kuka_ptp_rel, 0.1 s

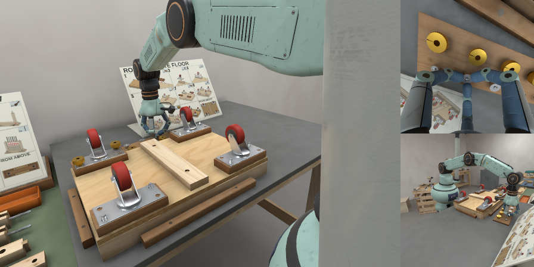R joints 2 66 42 0 64 -87, 670 -28 19, -1 0 -100, 9 100 0, 15, tips 0 -16 132, 14 8 132, -13 7 132. Torso joints 277. Base. Camera -81 286 352, 76 -53 -39, -59 -81 -5

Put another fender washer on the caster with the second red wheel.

PTP_REL {A1 0.00, A2 -0.53, A3 0.37, A4 0.00, A5 0.14, A6 0.00}
GRIP(10.9)
